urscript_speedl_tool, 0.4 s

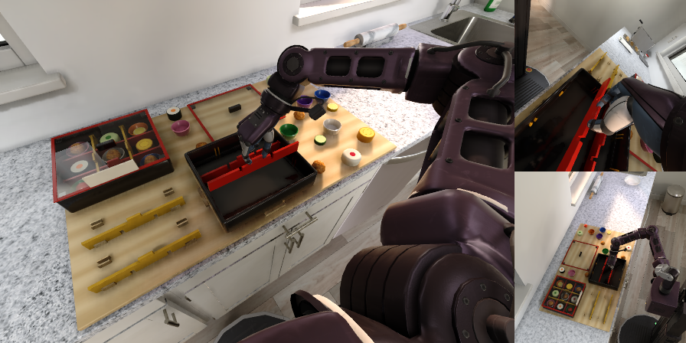R -3 385 345, 0 100 0, -85 0 -53, 15, tips 13 20 105, 12 57 105, 5 38 53, -8 35 48, -18 34 44. Base. Camera 1420, 0 79 62, 100 0 0

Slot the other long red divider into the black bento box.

speedl(in_tool([0.000, 0.001, 0.004, 0.00, 0.00, 0.00]), a=5)
rq_move(254)
set_thumb([0.000, 0.000, 0.000])
set_index([0.000, 0.000, 0.000])
set_middle([0.000, 0.000, 0.000])
set_ring([0.000, 0.000, 0.000])
set_little([0.000, 0.000, 0.000])
set_base([0.000, 0.000, 0.000])
